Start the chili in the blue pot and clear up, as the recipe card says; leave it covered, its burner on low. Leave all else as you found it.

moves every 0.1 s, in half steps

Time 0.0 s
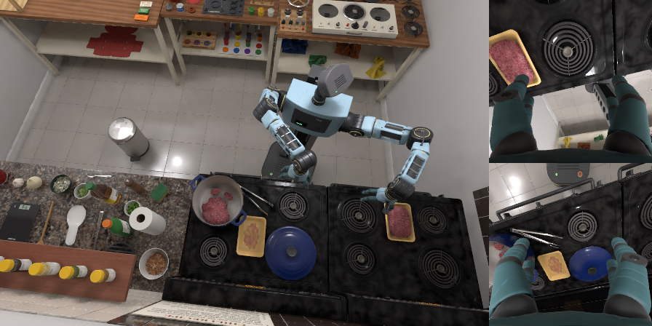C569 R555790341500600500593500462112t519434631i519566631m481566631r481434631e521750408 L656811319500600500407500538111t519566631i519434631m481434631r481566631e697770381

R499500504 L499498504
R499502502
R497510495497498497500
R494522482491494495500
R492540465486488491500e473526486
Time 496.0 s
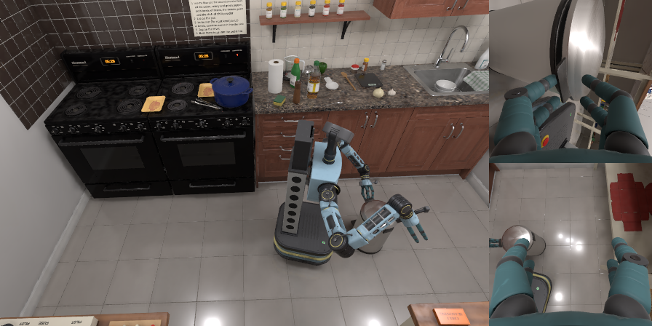C545 R687784426559581501501501400112t518434631i519566631m481566631r481434631e598788406 L716913569502548412503412452032t519523631i519475631m481477631r481523631e664833636

L505354462525500506500i500502500
L510358449525500506500i500503500m500501500
L514364437525500506500i500504500e522424518
L518370423524500505500e534442498
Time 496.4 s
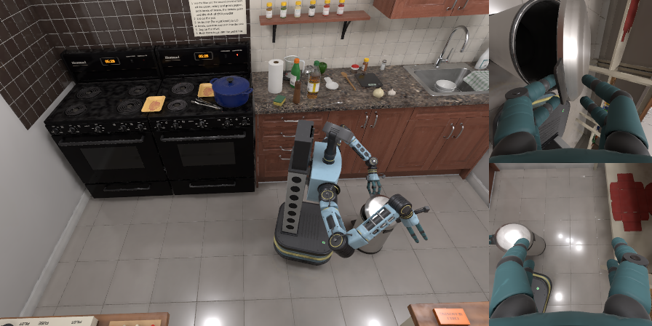C545 R687784426559581501501501400112t518434631i519566631m481566631r481434631e598788406 L718887560500563422506422437032t519523631i519475632m481476631r481523631e665816644

L519376416524500508500
L522388404524500508500i500504499
L527400395524500508500
L528410385525500506500i500504499
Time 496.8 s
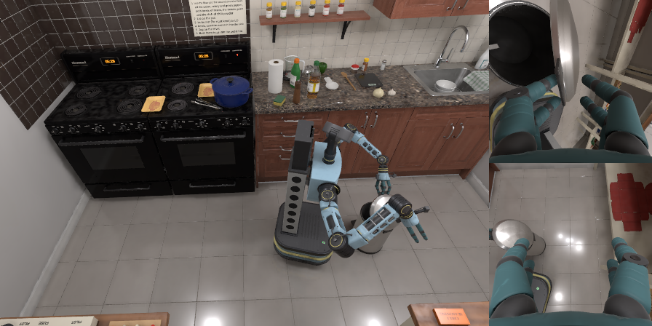C545 R687784426559581501501501400112t518434631i519566631m481566631r481434631e598788406 L722868544497574432509433426030t519523631i519476631m481477631r481523631e674810639

L530418378525500506500i500504499
L530432372525500506500
L532448365525498506500e587472365
L533462361527498505500e578474344
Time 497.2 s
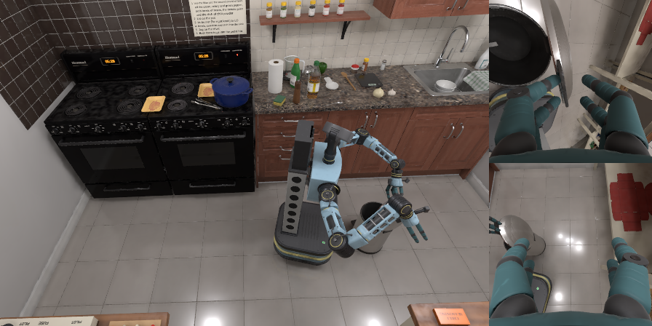C545 R687784426559581501501500400112t518434631i519566631m481566631r481434631e598788406 L728857522494583445511446417028t519523631i519479631m481477631r481523631e689807621

L532468362527500505500e559470336
L527466383521500505500i500501500e541470348
L521458411516500502500i500500501e521472380
L514446454508498500500i500499501e510472430
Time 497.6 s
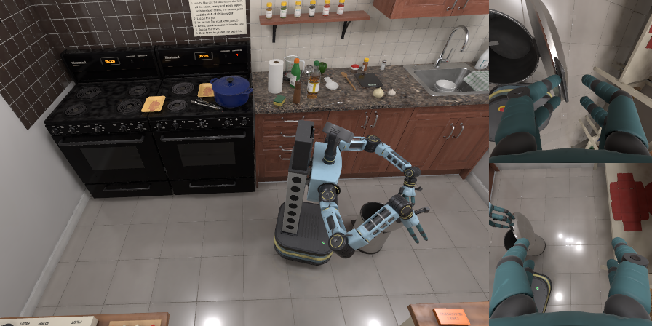C545 R687784425559581501501501400112t518434631i519566631m481566631r481434631e598788406 L732851503491589456512457410028t519523631i519479631m481477631r481523631e698802595

L507440487e503474475
L504444507i500498500e503476497
L503454511e500480508
L501472510
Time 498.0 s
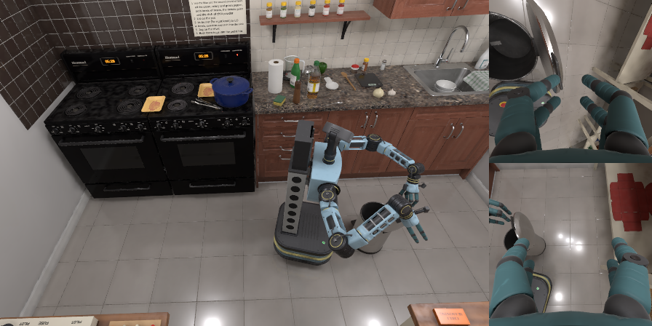C545 R687784425559581501501501400112t518434631i519566631m481566631r481434631e598788406 L733842503492590457513458410030t519523631i519477631m481477631r481523631e698797592

hold
hold
hold
L499500501
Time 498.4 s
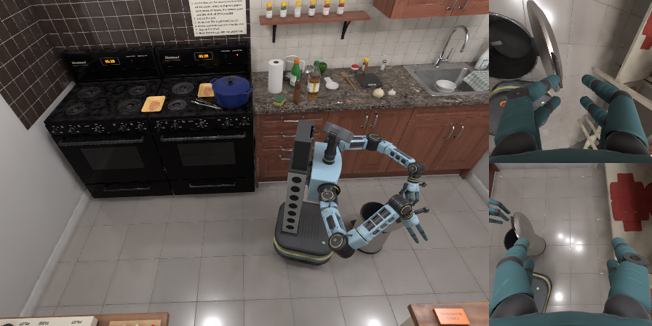C545 R687784425559581501501501400112t518434631i519566631m481566631r481434631e598788406 L733841503492590457513458410030t519523631i519477631m481477631r481523631e698796592

hold
hold
L499500501
hold
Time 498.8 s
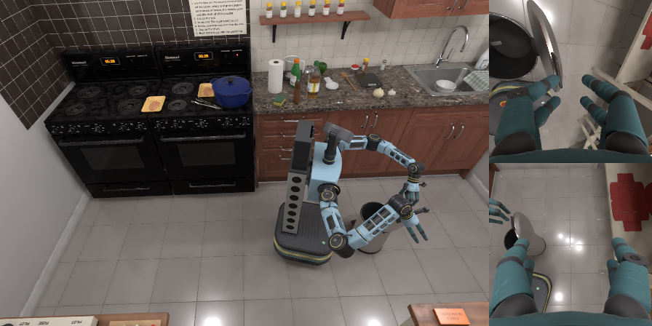C545 R687784425559581501501501400112t518434631i519566631m481566631r481434631e598788406 L733841503492590457513458410030t519523631i519477631m481477631r481523631e698796592

hold
hold
hold
hold
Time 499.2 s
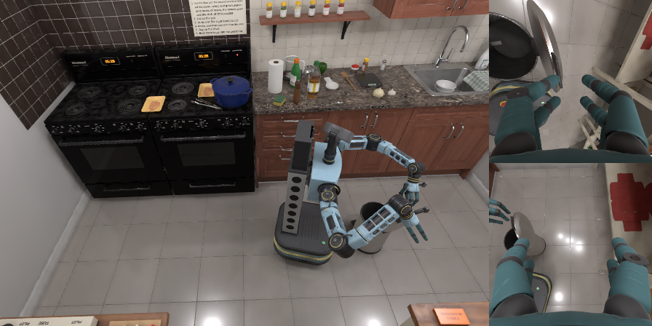C545 R687784425559581501501501400112t518434631i519566631m481566631r481434631e598788406 L733841503492590457513458410030t519523631i519477631m481477631r481523631e698796592

hold
hold
hold
hold
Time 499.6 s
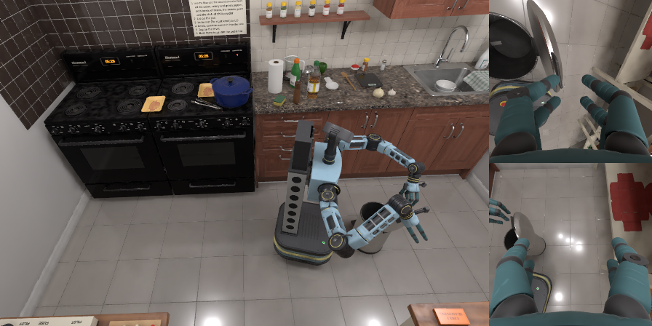C545 R687784425559581501501501400112t518434631i519566631m481566631r481434631e598788406 L733841503492590457513458410030t519523631i519477631m481477631r481523631e698796592

hold
hold
hold
hold
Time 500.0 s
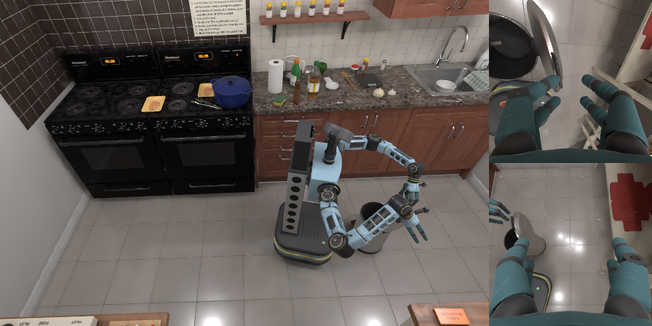C545 R687784425559581501501501400112t518434631i519566631m481566631r481434631e598788406 L733841503492590457513458410030t519523631i519477631m481477631r481523631e698796592

hold
hold
hold
hold
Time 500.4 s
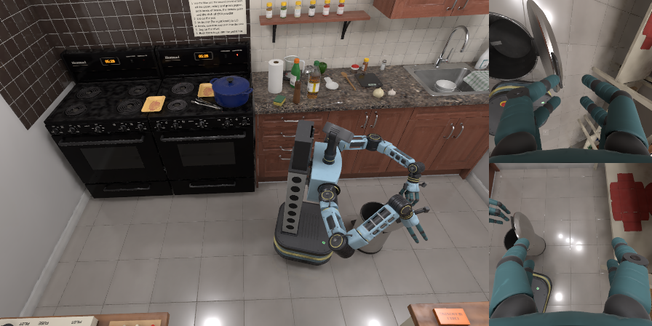C545 R687784425559581501501501400112t518434631i519566631m481566631r481434631e598788406 L733841503492590457513458410030t519523631i519477631m481477631r481523631e698796592

hold
hold
hold
hold
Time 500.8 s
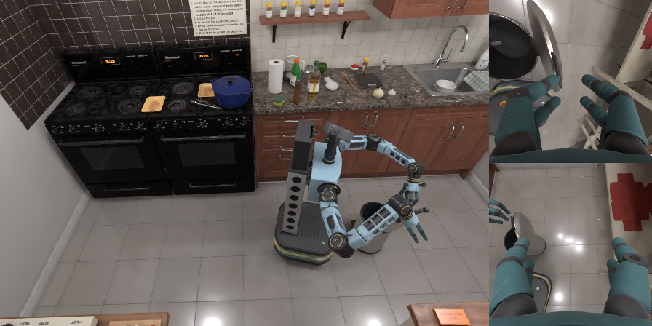C545 R687784425559581501501501400112t518434631i519566631m481566631r481434631e598788406 L733841503492590457513458410030t519523631i519477631m481477631r481523631e698796592

hold
hold
hold
hold
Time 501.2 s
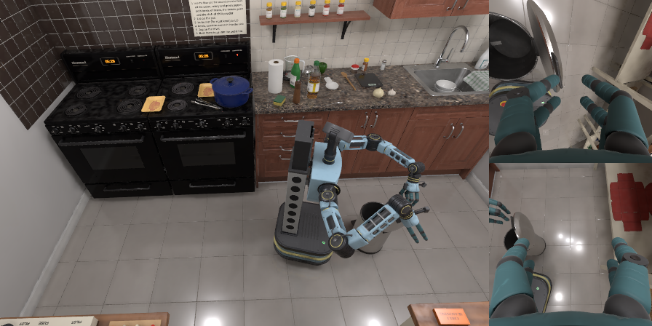C545 R687784425559581501501501400112t518434631i519566631m481566631r481434631e598788406 L733841503492590457513458410030t519523631i519477631m481477631r481523631e698796592

hold
hold
hold
hold
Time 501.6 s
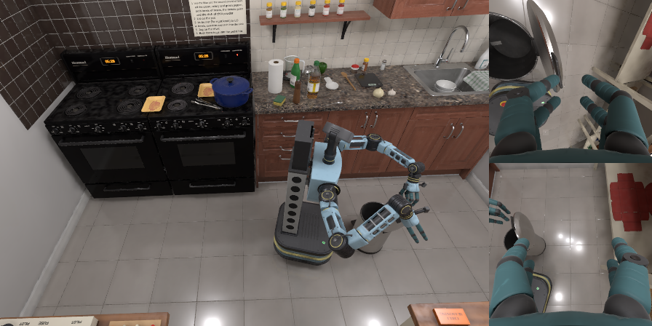C545 R687784425559581501501501400112t518434631i519566631m481566631r481434631e598788406 L733841503492590457513458410030t519523631i519477631m481477631r481523631e698796592

hold
hold
hold
hold
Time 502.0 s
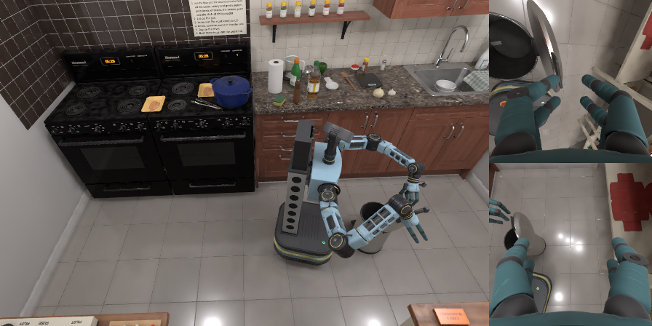C545 R687784425559581501501501400112t518434631i519566631m481566631r481434631e598788406 L733841503492590457513458410030t519523631i519477631m481477631r481523631e698796592

R509508524506506500500t500502500i500497500m500497500r500502500 L495490521501498499500t500497500i500503500m500502500r500497500
R523518550513512502500t500512500i500488500m500488500r500512500 L493478542503494500500t500494500i500505500m500505500r500494500
R540530586522522506500i500488500m500488500r500512500 L491458575506486500500i500505500
R554540612531528506500t500510500i500489500m500489500r500511500 L487444600508482500500t500495500i500505500m500505500r500495500
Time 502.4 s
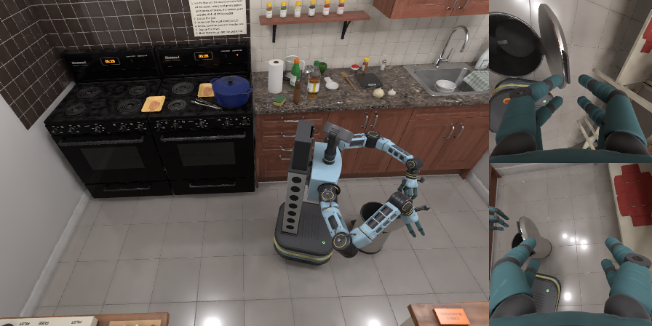C545 R692788434557582503492509401094t518445632i519555631m481555631r481444631e602787407 L733837511494591458517460410020t519518631i519481631m481481631r481518631e698795598

R562546626535534508500t500510500i500489500m500489500r500511500 L486434616510478499500t500497499i500504499m500504499r500495499
R564548632537534507500t500510500i500489500m500489500r500511500e590492516 L484430623510478499500t500492497i500512496m500511496r500488496
R564550632537534507500t500510500i500489500m500489500r500511500e594490524 L484430623510478499500t499500500i500501500m500501500r500499500
R563550633537534507500t500510500i500489500m500489500r500511500e595490531 L484430623511478500500t500502501r500502501
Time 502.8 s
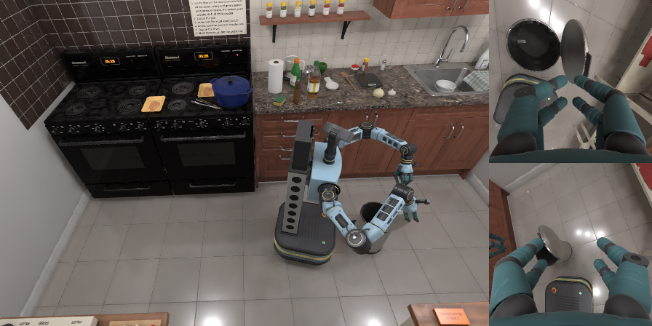C545 R703796457555583509472529409071t518457632i519543631m481543631r481456631e617786409 L730826531501593463528464411010t519514630i519487630m481487629r481512630e693790615

R563550633537536507500t500510500i500489500m500489500r500511500 L484430623511478500500
R564550632538536505500t500511500i500489500m500489500r500511500 L484430623511478500500
R564550632538536505500t500511500i500488500m500488500r500512500 L484430623511478500500
R564550632539534507500t500512500i500488500m500488500r500512500 L486432618511478500500r500501500
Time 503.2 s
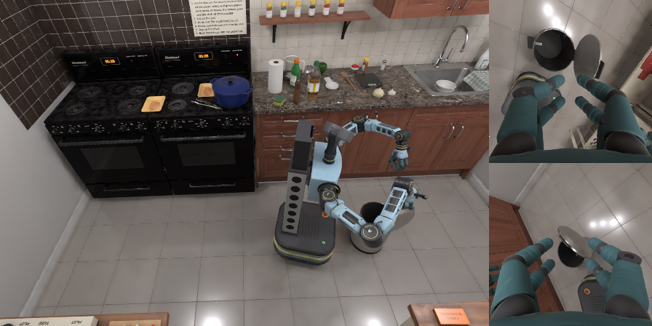C545 R715805479554583515452545425045t518470632i519531631m481531632r481469632e635786416 L728814552506595469540469414015t519516631i519484631m481484631r481515631e685786629

R564550632539534507500t500513499i500487499m500487499r500513499 L487442600510482502500
R564550632538534505500t500512499i500487499m500487499r500513499 L490456576507486502500
R564550632538536505500t500508498i500489497m500489497r500511497 L493474542
R563548628537534507500t500504500i500496500m500496500r500504500
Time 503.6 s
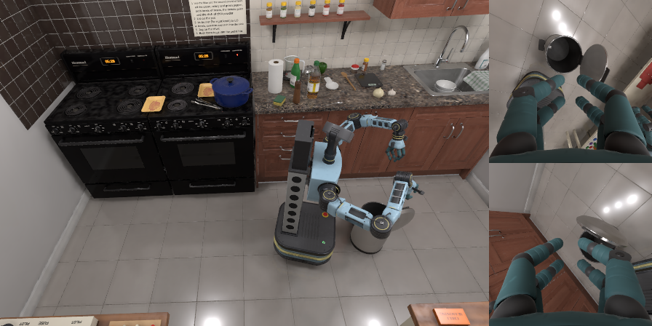C545 R726814502554581523436557448018t518483630i519517630m481517630r481483630e650789429 L727807565508596472547472416016t519516631i519484631m481484631r481516631e679784635

R554542609532530505500t500506498i500491497m500491497r500509497
R540532583524524502500t500515494i500479491m500479491r500521491 L497498500
R523518550516514499500t500503499i500496499m500496499r500504499 L497498500
Rt500507498i500490496m500490496r500510496
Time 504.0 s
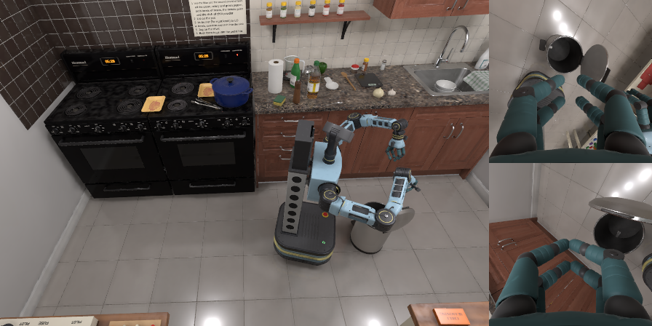C545 R733819516555579526429561465000t518491628i519506627m481507627r481492627e659792440 L727807565508596473547472416016t519516631i519484631m481484631r481516631e679784635

Rt500492504i500511505m500510505r500491505
Rt500493503m500509504r500491504
hold
hold
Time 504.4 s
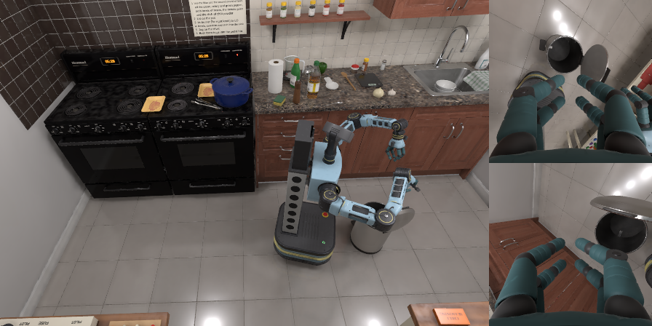C545 R733819516556579527429562465014t518485631i519515631m481515631r481485631e659793440 L727807565508596473547472416016t519516631i519484631m481484631r481516631e679784635

hold
R499500496 L497498497
hold
hold
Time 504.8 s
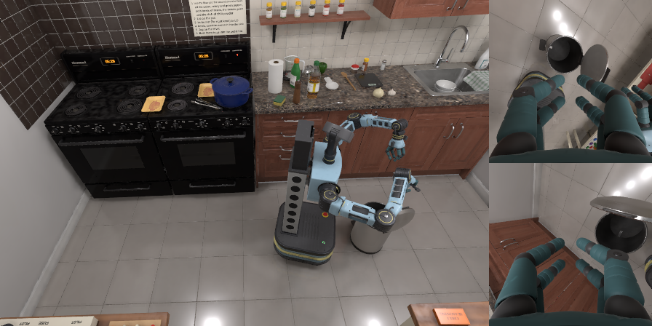C545 R733820516556579527429562465016t518484631i519516631m481516631r481484631e659793440 L727807565508596473547472416016t519516631i519484631m481484631r481516631e679784635

R499498499
R499498499 L499498499
hold
hold
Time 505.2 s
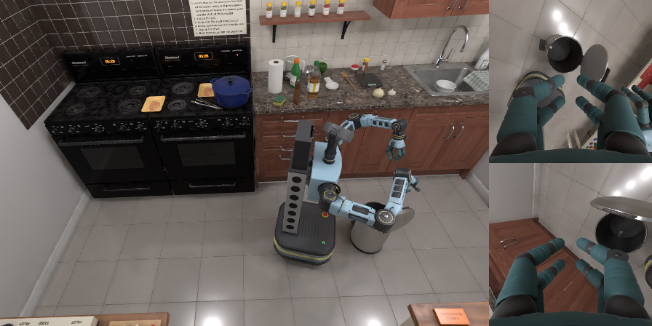C545 R733820516556579527429562465016t518484631i519516631m481516631r481484631e659793440 L727807565508596473547472416016t519516631i519484631m481484631r481516631e679784635

hold
R499494499e500488500 L499494499e500488497
R499486499e500480500 L499486499e499482499
R499476499e500472500 L497476500e501474499
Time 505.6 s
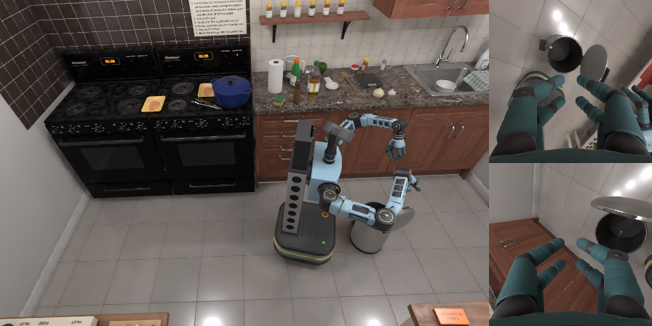C545 R733818516556579527429562465016t518484631i519516631m481516631r481484631e659791440 L727806565508596473547472416016t519516631i519484631m481484631r481516631e679783635

R496466498e501468501 L496466498e501468499
R497458500e501460501 L497458500e501460499
R499450499e501454501 L499450499e503454497
R499440499e501446501 L499440499e504446496
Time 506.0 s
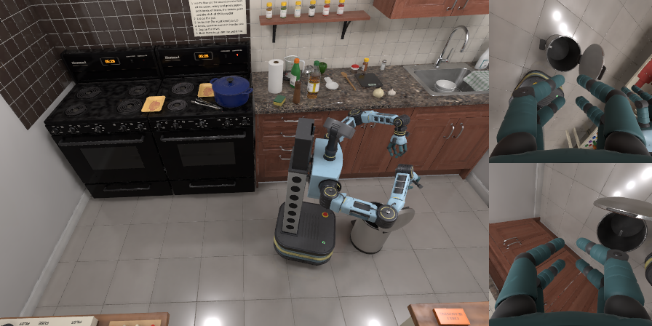C545 R733811516556579527429562465016t518484631i519516631m481516631r481484631e659785440 L727798565508596473547472416016t519516631i519484631m481484631r481516631e679776635

R499434499e501442501 L499434499e504442496
R497434500e501440501 L497434500e503440497
R497436500e501442501 L496436498e503440497
R497442500e501444501 L496440498e501442499
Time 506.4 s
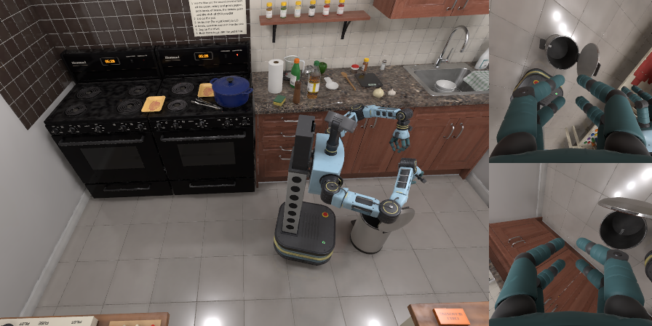C545 R733800516556579527429562465016t518484631i519516631m481516631r481484631e659774440 L727787565508596473547472416016t519516631i519484631m481484631r481516631e679766635

R497442497e501444501 L497440497e503442497
R497442497e501444501 L499442499e503442497
R497442497e501442501 L499442499e503442497
R497442500e501442501 L497442500e501442499
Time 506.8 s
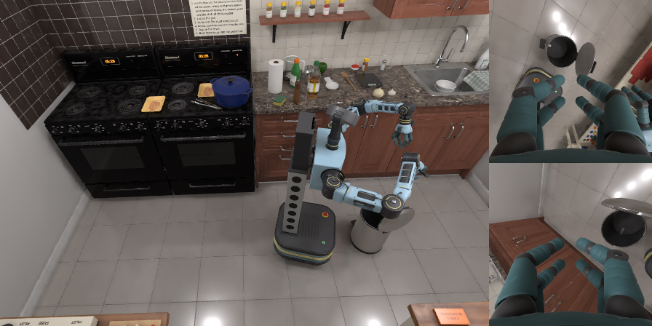C545 R733790516556579527429562465016t518484631i519516631m481516631r481484631e659764440 L727777565508596473547472416016t519516631i519484631m481484631r481516631e679756635

R497442500e501442501 L497442500e501442499
R497440500e501444501 L497440500e501442499
R499440499e501444501 L499440499e503442497
R499440499e501444501 L497440497e503442497
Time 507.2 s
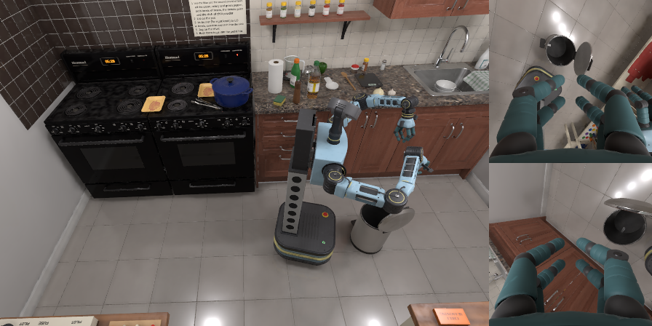C545 R733780516556579527429562465016t518484631i519516631m481516631r481484631e659754440 L727767565508596473547472416016t519516631i519484631m481484631r481516631e679746635

R499442499e501442501 L497442497e503442497
R496442498e501442501 L496442498e501442499
R496442498e501442501 L497442500e501442499
R497442497e501444501 L497440500e501442499
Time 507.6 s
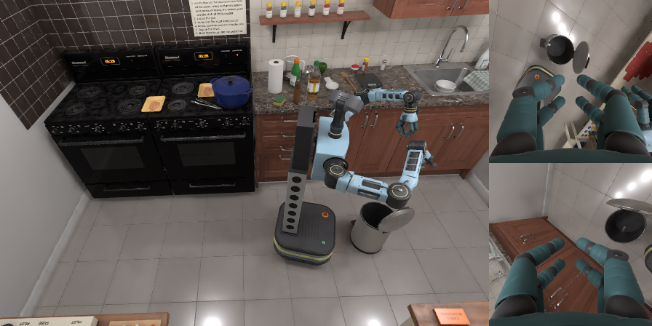C545 R733770516556579527429562465016t518484631i519516631m481516631r481484631e659744440 L727757565508596473547472416016t519516631i519484631m481484631r481516631e679736635

R499442499e501444501 L499442499e503442497
R499440499e501444501 L499440499e503442497
R497440500e501442501 L497440497e503442497
R497440500e501442501 L496440498e503442497
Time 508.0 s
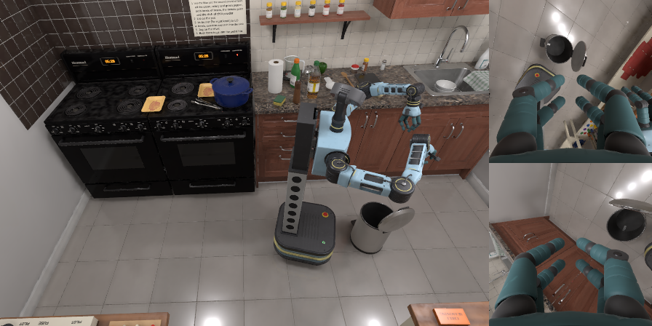C545 R733760516556579527429562465016t518484631i519516631m481516631r481484631e659734440 L727747565508596473547472416016t519516631i519484631m481484631r481516631e679726635

R496442498e501444501 L496442498e501442499
R497442497e501444501 L497444500e501442499
R497442497e501444501 L499442499e501442499
R499442499e501442501 L499442499e503442497
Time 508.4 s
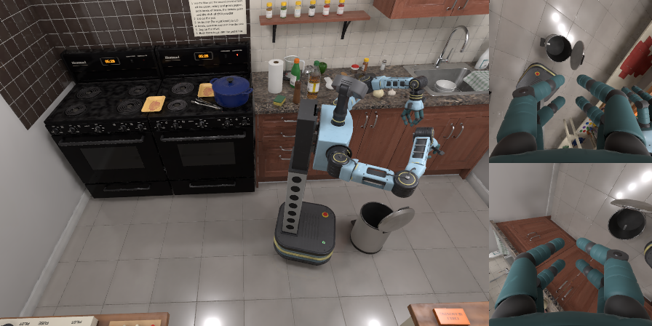C545 R733750516556579527429562465016t518484631i519516631m481516631r481484631e659724440 L727738565508596473547472416016t519516631i519484631m481484631r481516631e679716635

R499446499e501444501 L497444497e503444497
R497452500e501448501 L496450498e500446500
R496460498e500456500 L496460498e500454500
R496470498e500468500 L497470500e500466500
